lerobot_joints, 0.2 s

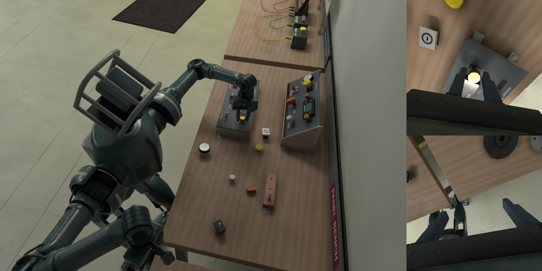R joints 151 70 -115 110 -60 114 -138, 328 -348 244, 1 0 -100, 0 -100 0, 110. L joints 40 89 -25 112 -85 105 -42, 346 441 87, 0 1 -100, -91 -41 0, 32. Torso joints 301. Base. Camera 595 -599 1107, -27 62 -73, 92 40 0
{"right_j1.pos": 151.4, "right_j2.pos": 70.4, "right_j3.pos": -114.8, "right_j4.pos": 110.2, "right_j5.pos": -59.7, "right_j6.pos": 114.3, "right_j7.pos": -138.1, "right_grip.pos": 100, "left_j1.pos": 40.2, "left_j2.pos": 88.8, "left_j3.pos": -24.6, "left_j4.pos": 112.5, "left_j5.pos": -85.1, "left_j6.pos": 105.0, "left_j7.pos": -41.8, "left_grip.pos": 29, "t1.pos": 301.1, "forward.pos": 0.0, "left.pos": 0.0, "turn_left.pos": 0.0}

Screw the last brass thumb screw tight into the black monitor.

{"right_j1.pos": 151.4, "right_j2.pos": 70.4, "right_j3.pos": -114.8, "right_j4.pos": 110.2, "right_j5.pos": -59.7, "right_j6.pos": 114.3, "right_j7.pos": -138.1, "right_grip.pos": 100, "left_j1.pos": 40.1, "left_j2.pos": 88.6, "left_j3.pos": -24.4, "left_j4.pos": 112.3, "left_j5.pos": -85.1, "left_j6.pos": 105.3, "left_j7.pos": -13.3, "left_grip.pos": 29, "t1.pos": 301.2, "forward.pos": 0.0, "left.pos": 0.0, "turn_left.pos": 0.0}
